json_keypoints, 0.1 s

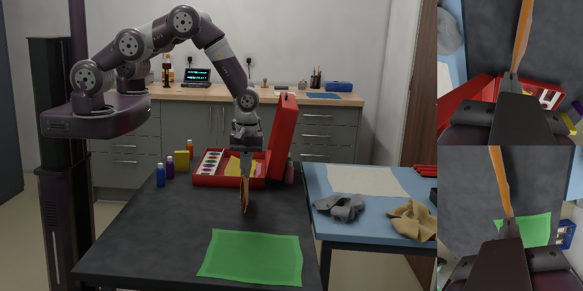R 518 -187 161, 0 0 -100, 100 -1 0, 3. L 521 8 162, 14 -5 -99, -99 1 -14, 4. Base. Camera 569 -1372 586, -11 95 -28, 99 12 1
{"right": {"points": [517.6, -187.3, 281.1, 506.0, -186.9, 161.1, 529.1, -187.2, 161.1]}, "left": {"points": [504.5, 14.0, 280.6, 509.5, 7.9, 160.3, 532.8, 7.7, 163.5]}, "base": [0.0, 0.0, 0.000]}

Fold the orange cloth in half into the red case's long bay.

{"right": {"points": [500.2, -181.5, 303.7, 489.2, -181.1, 183.8, 509.2, -181.3, 183.6]}, "left": {"points": [481.4, 21.8, 302.2, 490.0, 13.6, 182.1, 515.7, 13.4, 186.8]}, "base": [-0.1, 0.2, 0.000]}
